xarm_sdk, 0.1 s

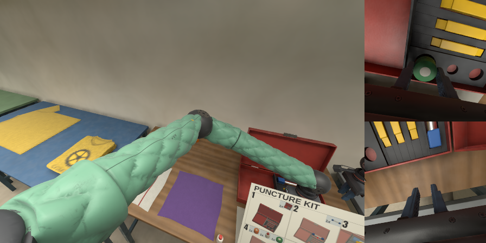R 742 -555 92, 0 0 -100, 100 -1 0, 24. L 622 -336 46, 0 0 -100, -1 -100 0, 45. Base. Camera 140 26 755, 77 29 -56, 35 -94 0
right.set_servo_cartesian([742.0, -555.1, 92.4, -180.0, -0.1, 89.6])
right.set_gripper_position(184)
left.set_servo_cartesian([621.7, -336.0, 45.7, -179.8, -0.1, -0.4])
left.set_gripper_position(345)
base.move(0.0, 0.0, 0.0)

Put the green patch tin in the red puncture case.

right.set_servo_cartesian([742.0, -554.9, 92.7, -179.9, -0.1, 89.6])
left.set_servo_cartesian([623.5, -335.0, 33.9, -179.9, -0.3, -0.3])
left.set_gripper_position(271)
base.move(0.0, 0.1, 0.0)
